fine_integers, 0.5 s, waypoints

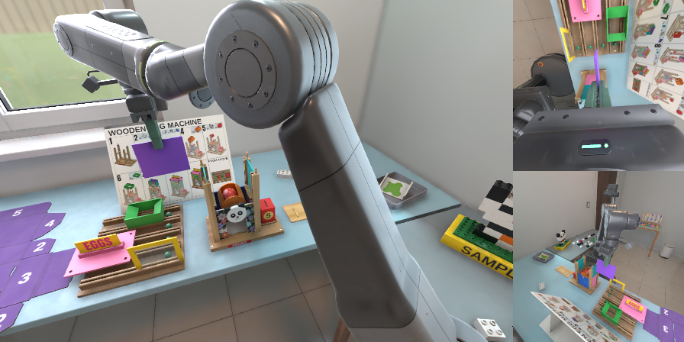R 572 330 1068, 0 -3 -100, 100 -1 0, 3. Base. Camera 21 242 1303, 81 -22 -54, -29 -96 -3
57244,32977,106756,22125,21971,-325,273,0,0,0

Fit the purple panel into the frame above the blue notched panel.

57447,28792,111687,22084,21915,-511,0,-17,21,0
